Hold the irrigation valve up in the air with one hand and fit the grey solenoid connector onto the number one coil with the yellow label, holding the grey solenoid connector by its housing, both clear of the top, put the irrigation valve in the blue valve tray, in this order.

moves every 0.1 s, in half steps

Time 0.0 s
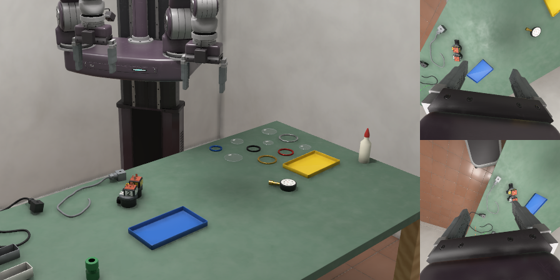C523 R421629678500600500597500476094e400532731 L498635654500600500597500475094e487534707

R499498504 L499498504
R499500504500494500500 L493504503498500500500
R500504502500486500497 L484512501492500498496
R500508502500478500500 L465526499484500497500
R500510502500470500500 L446542497476498497497
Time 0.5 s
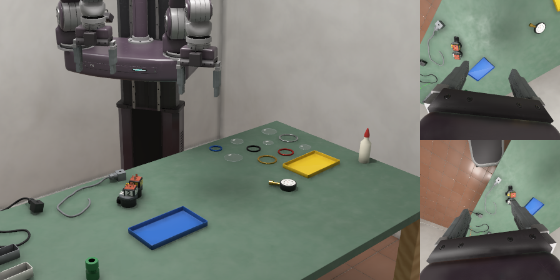C523 R421631678500600501599500487091e401532731 L494639654501600493597497476087e486534708

R501510504500464500500 L431556496469498500500
R501512504498462500497 L425562497463500502497
R502512502498462500500 L425564497462500506500
R502512502500462500500 L429562497461500508496
R504510503500464500500 L433558498463500511500
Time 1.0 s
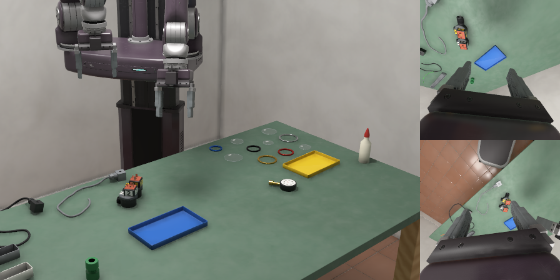C523 R422634679500600500598500522088e402533729 L477656652498593462597493479080e480539704

R504512503500464500497 L429554499462500515497
R502512502500462500500 L432552502462502516500
R502512502500462500500 L440550504463502519497
R502512502500464500500 L448548505465502519500
R504512503500464500496 L452546506467504520494
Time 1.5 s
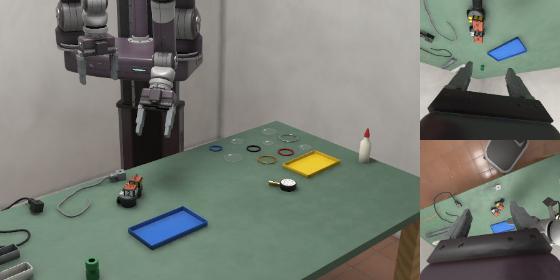C523 R423638679500600500585500553081e403535727 L461670652486575436598500479068e471555692

R504512503500462500500 L452554512476504515500
R502510502500462500500 L451568518489502512493
R502510502500464498500 L456578524495498505500
R501512504500464498497 L467580530496494497497
R501512504500462500500 L481566531495494493500
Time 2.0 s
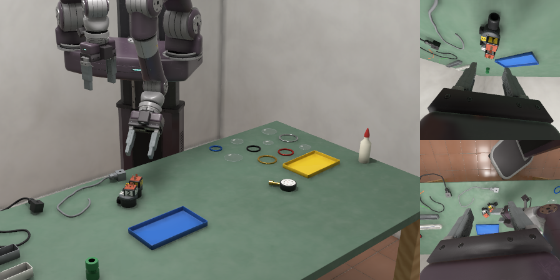C523 R423641679500600501562499579078e404536725 L451689656484569429598503481058e456579686

R501512504498462500500 L493544525497496493500
R504512503498464500500 L501524516499498496500
R505512503500464500496
R504512503500462500500 L502502502
R504510501500462500500
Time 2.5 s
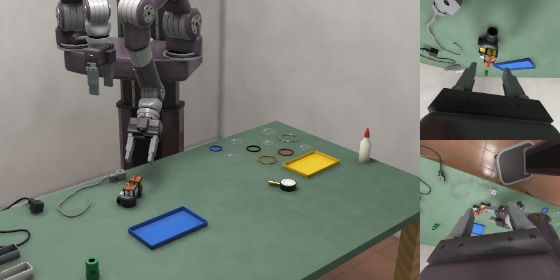C523 R424644679500600500535500594074e405537723 L451693659487568428598500482058e450587687

R502510502500464500500
R502512502500464500497
R503512505500462500500
R504512503500462500500
R504512503498464500500
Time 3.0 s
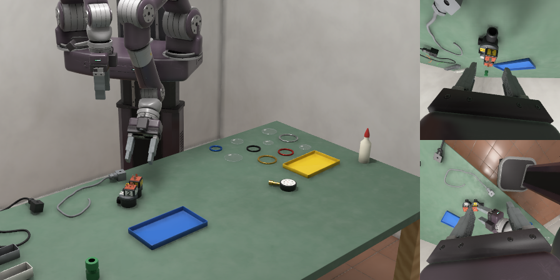C523 R425648679500600501498499600071e406539721 L451693659487568428598500482058e450587687

R504512503498464500497
R502510502500462500500
R502510502500462500500
R504512503500464500500
R504512503500464500497
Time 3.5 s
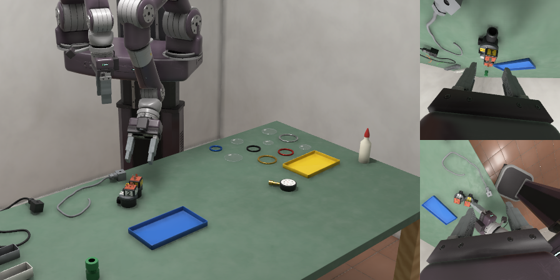C523 R426651679500600500467500595068e407540719 L451693659487568428598500482058e450587687

R502510502500468500500
R502508502500474500500
R502504502498484500500
hold
R500498502500498500500
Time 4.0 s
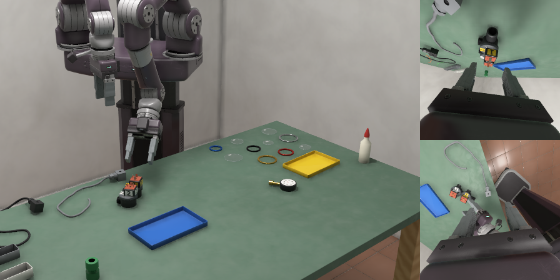C523 R426653679500600500449500586065e408541719 L451693659487568428598500482058e450587687

hold
hold
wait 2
R499498504
R499498506 L499496504
hold
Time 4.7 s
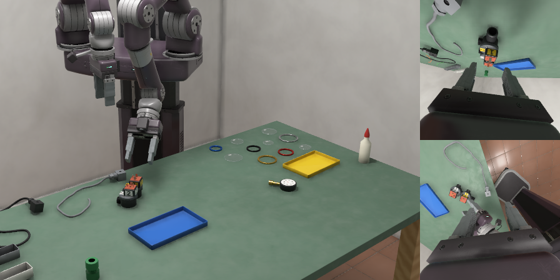C523 R426653679500600500449500586065e408541719 L451693659487568428598500482058e450587687

hold
L498500502
R500498502 L498506498
L497514493500500500496
L497528487
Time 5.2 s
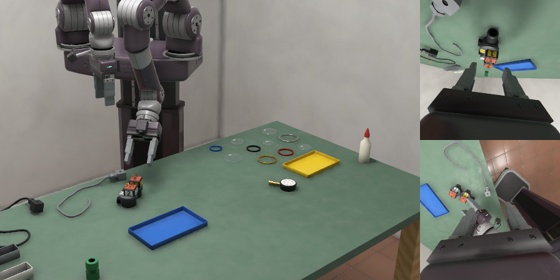C523 R426653679500600500449500586065e408541719 L450696658487568428598500482054e450588687

L497538483500500500491
L497540485
L497536487500500500497
L498526491
L499518496
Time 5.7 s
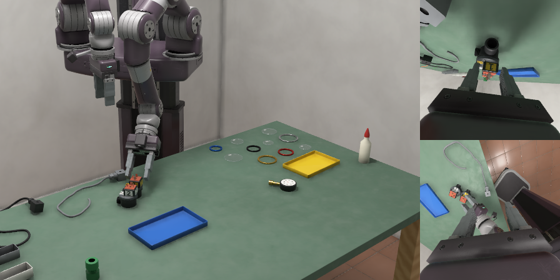C523 R426653679500600500449500586065e408541719 L449705654487568428598500482046e450598684

L500508500
L500502502
hold
hold
L500498498500500500496
L499498496500500500460
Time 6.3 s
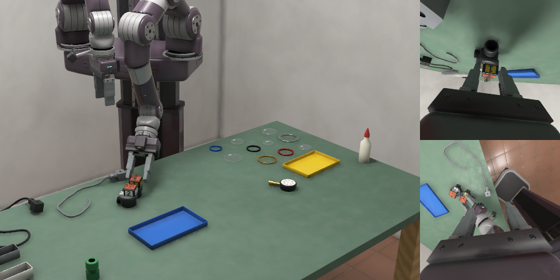C523 R426653679500600500449500586065e408541719 L449706653487568428598500482034e451599683

L498498498500500500460
L500498500500500500490
L500498502500500500490
L500498502498500500490
hold
hold
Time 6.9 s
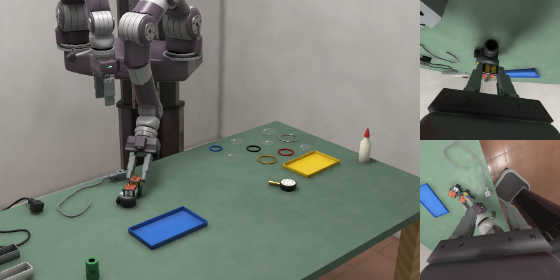C523 R426653679500600500449500586065e408541719 L449706653487568428598500482034e451599683

L500498502500500500500
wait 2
L500486500
L498470500
L493446496498504500500
L489432494498512500500
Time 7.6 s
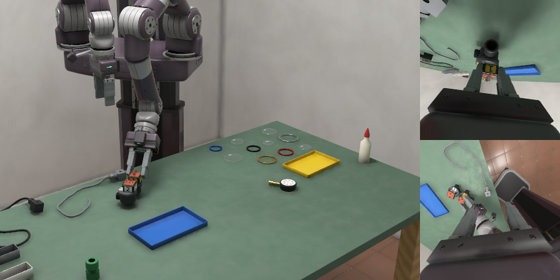C523 R426653679500600500449500586065e408541719 L449700652486569429598500481034e451593684

L486438491498522502500
L484454490498532502500
L481466492498538500500
L481472492498538500500
L483476492498538502500
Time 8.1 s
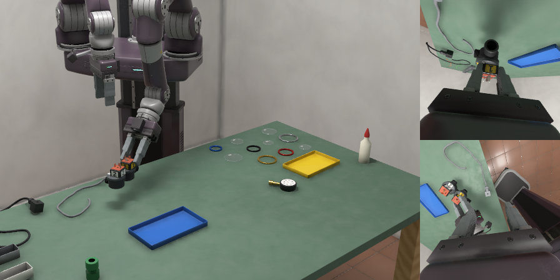C523 R426653679500600500449500586065e408541719 L445689650467569435589500455034e462581682

L485478495498538502500
L484480497498538502500
R499500504 L484482497498538502500
R502512502 L484482497498538502500
R505528503500500500494 L486482497500538502500
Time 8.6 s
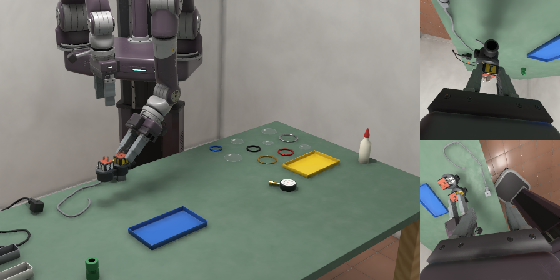C523 R426654679500600500449500586065e408542718 L441685649447568450569500427034e472577679

R511554504 L486484497500538502500
R518578504500500500496 L486486497498540502500
R522596503 L488486498498538502500
R523604505498500500496 L488484498498538500500
R523606507 L488484498498538502500
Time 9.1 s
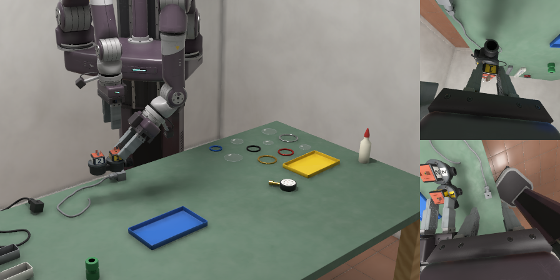C523 R430672679499600501449499586051e417555707 L438682648434568469543501410034e478574675

R519604506 L488484499498538502500
R513598505498500498500 L490484500500538502500
R507586504 L490484500500538500500
R502564502 L492488500500532500500
R500540502 L494490501500522502500
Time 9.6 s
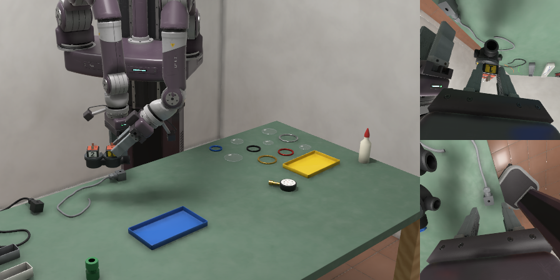C523 R434699680499600501450499586051e424575698 L435679647428569495507501400034e479573672

R500518502 L496492501500512502500
hold
hold
hold
hold
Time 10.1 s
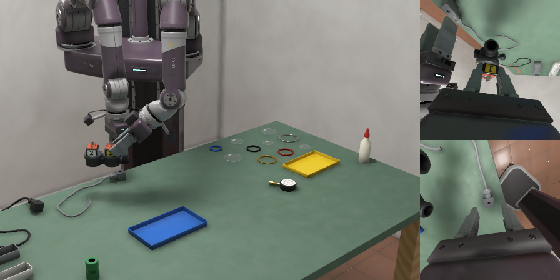C523 R434701680500600500449500586051e424577698 L435679647427569499502501400034e479574671

L498498502500500502500
R500504502500500500496
R500512502 L499496504
R500524502500500500494
R500536502
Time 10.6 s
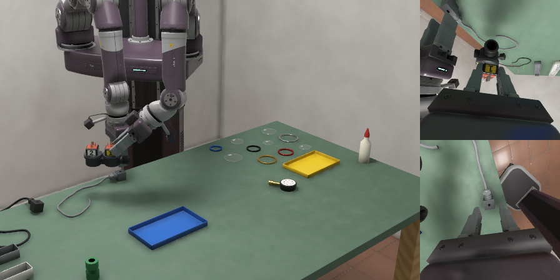C523 R434705680500600501449499586041e425580697 L435679647427568499502500400034e479574671

R500542500
R500540500
R500532502498498500497
R500524502
R499516504
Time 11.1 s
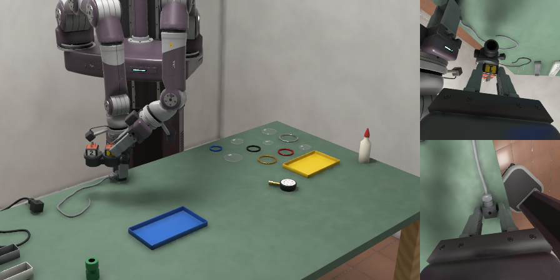C523 R435714680500600500449499586038e426589695 L435679647427568499502500400034e479574671

hold
hold
hold
R498498502500500500497
R498498502500500500462
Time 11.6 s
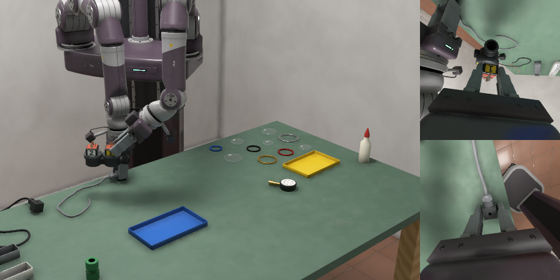C523 R435715679500600500449500586027e426590695 L435679647427568499501500400034e479574671

R498498502
hold
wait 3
R498486502
R498472502
R500450502
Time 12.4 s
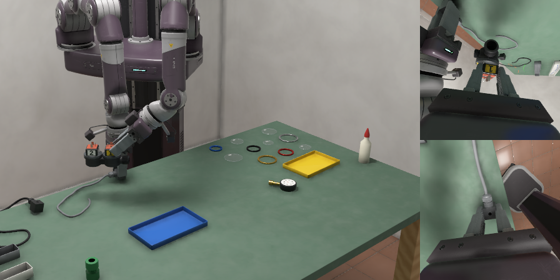C523 R434712679500600500449500586027e425587695 L435679647427568499501501400034e479574671

R499430504
R500408502500498500500
R497394504
R498388502502498500500
R500388502502498500500
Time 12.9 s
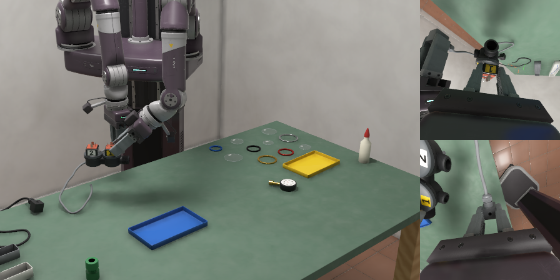C523 R434692680500600499448501585027e421566702 L435679647427568499501501400034e479574671

R500390502502498500500
R498394500500494502500
R492414488502486502500
R487436475502476500500
R485462464502468500500
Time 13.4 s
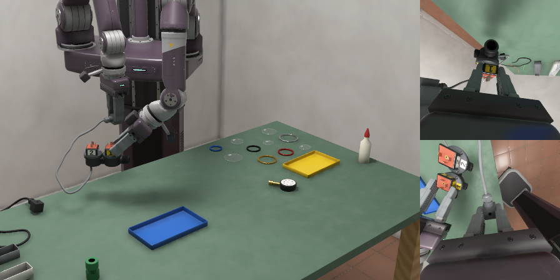C523 R433665677500600500439500580027e415550711 L435679647427568499502500400034e479574671

R484480460500466500500
R484494460498466502500
R484496462498466500500
R483498464498466500500
R484498462498466500500
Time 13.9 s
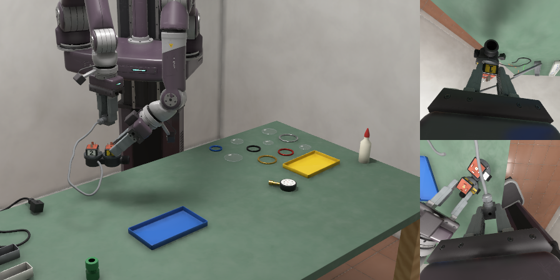C523 R430663666500600501418500557027e412552707 L435679647427568499502500400034e479574671

R484498462498466502500
R484498462498466500500
R484498462500466500500
R484498462500464500500
R485498462498464500500
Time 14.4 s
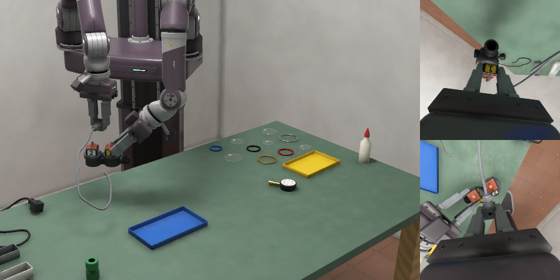C523 R426663655500600501404500528027e409557702 L435679647427568499502500400034e479574671

R487500465498466500500
R496502469498468500500
R505504475498470500500
R515506487498478500500
R520508500500488500500
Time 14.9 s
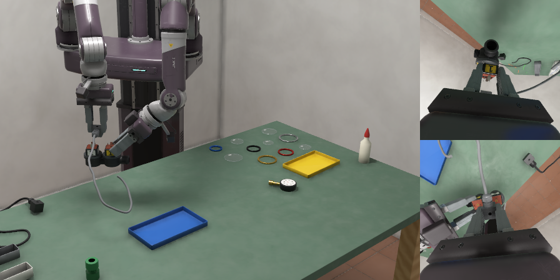C523 R426664647500600500400500501027e409562698 L435679647427568499502501400034e479574671

hold
R505500505
R500498502498500500500
hold
hold
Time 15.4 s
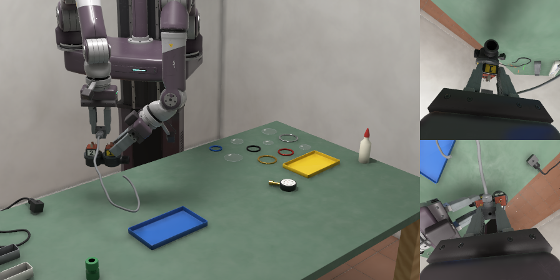C523 R428665647500600500400500499027e411562698 L435679647427568499501500400034e479574671

hold
hold
hold
hold
hold
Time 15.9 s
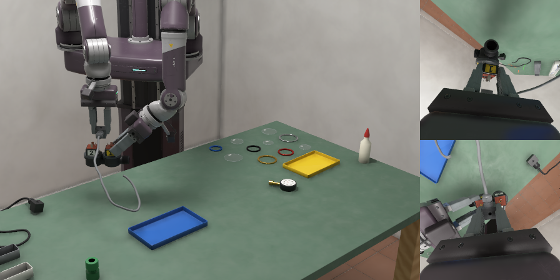C523 R428665647500600500400500499027e411562698 L435679647427568499502500400034e479574671

hold
hold
hold
R507500506
R515506505
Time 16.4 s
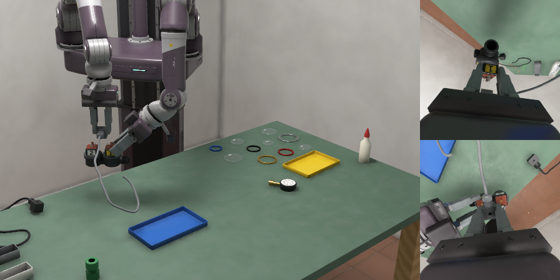C523 R429665648500600500400500499027e411562698 L435679647427568499501500400034e479574671

R525510505
R532514505500498500500
R523514505
R509514504
R502510502
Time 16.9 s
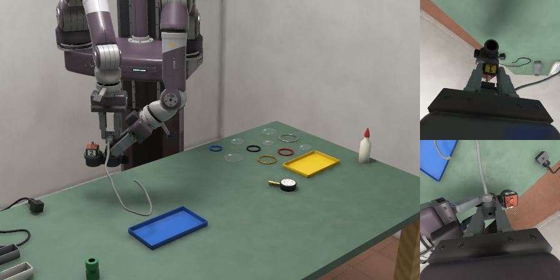C523 R434669648499600500400499498027e415566697 L435679647427568499502500400034e479574671

R499510504
R497510504
R500510502 L500496502500500502500
R502514502 L498492502499500504500
R501516504 L498490502499500506500
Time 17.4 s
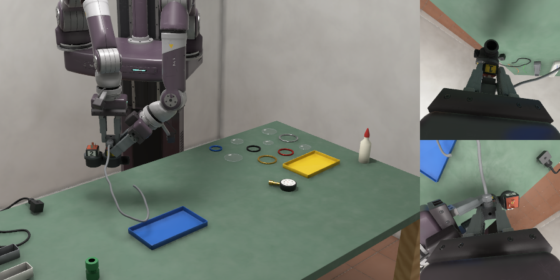C523 R434672648499600500400499498027e415568696 L435679647427568499502500400034e479574671

R501518504
R501520504 L495486503500500508500
R501520504
R501520504 L496484501
hold
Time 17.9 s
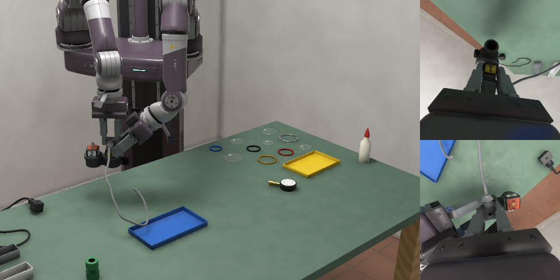C523 R435674648499600500400499498027e415569695 L435679647426567499502501400034e479575670

hold
R499506506 L495486503497500504500
R499498506 L495488503498500502500
R497490505 L497490504500500500500
R499486504 L498494502
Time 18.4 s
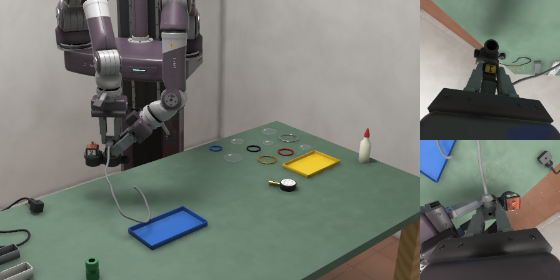C523 R434673648499600500400499498027e415568696 L435679647426568499502500400034e479574671

R499488504 L498496502500500500500
hold
hold
hold
R499498504500500498510
R499502504
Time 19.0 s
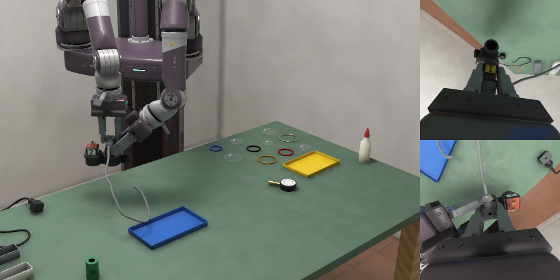C523 R434672648500600500400500498032e415568696 L435678647426568499502500400034e479574671

L498500502
R497498504
R497486504
R497470504 L502496502
R490450508 L509498496498496502500
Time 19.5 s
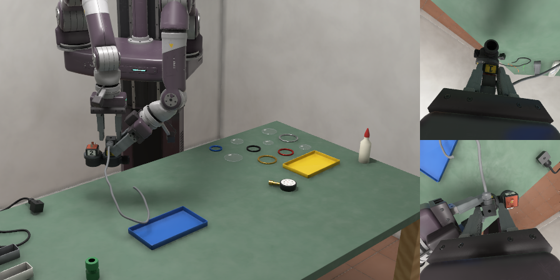C523 R434669648500600500400500498037e415566697 L435679647427568499502500400034e479574671

R477434514500500500512 L520502484498492502500
R450436524 L538508467500484500500
R427444536500500500515 L557514453500474500500
R418454540 L572518441500468500500
R425460537502500502503 L579518435500466500500
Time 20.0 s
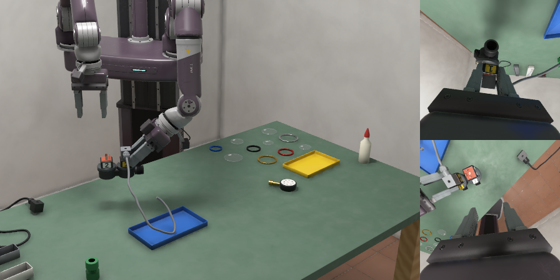C523 R419655655501600499400501498060e405552705 L449683635428568484522500402034e487578669

R443470527 L582520429500464500500
R463482519 L584520430500464500500
R481492510502500500500 L586520430498464500500
R492496507 L586520432498464500500
L581522435500464500500
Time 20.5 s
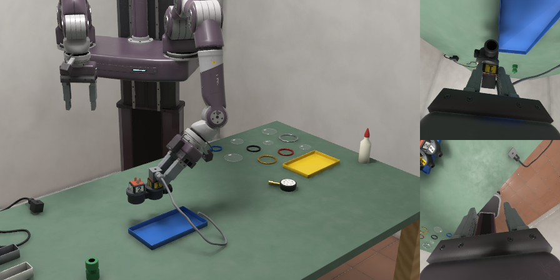C523 R413651658500600500400500498060e401547709 L471689616437568463551501414034e499586667

R497498504 L576528438500466500500
L559540453498474500500
L539552469498482500500
L519558488
L506552499498496500500
